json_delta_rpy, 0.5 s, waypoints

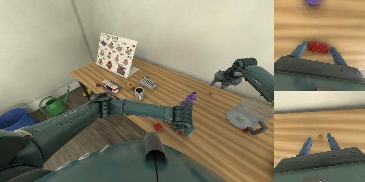R 645 -452 84, 36 -13 -92, -33 -94 0, 51. L 351 -174 23, 28 -28 -92, -71 -71 0, 82. Base. Camera 110 11 500, 70 10 -71, 14 -99 0

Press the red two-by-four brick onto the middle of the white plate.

{"left": {"grip": 0.30}, "base": {"forward": 0.0, "left": 0.1, "turn_left": 0.0}}
